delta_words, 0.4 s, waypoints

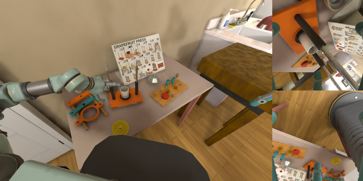R 424 260 149, 0 100 0, -88 0 -48, 142, tips 0 -82 147, 71 41 147, -71 41 147. L -165 451 439, 30 76 57, -60 -32 74, 137, tips 0 77 147, 66 -38 146, -66 -38 147. Base. Camera 600, 0 73 68, 100 0 0

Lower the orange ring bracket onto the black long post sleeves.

R near 1 L left 50 down 8 near 48 tipnear 9 cw 12 tipleft 13 open 1t500500500i501499500m500499500 B500500500
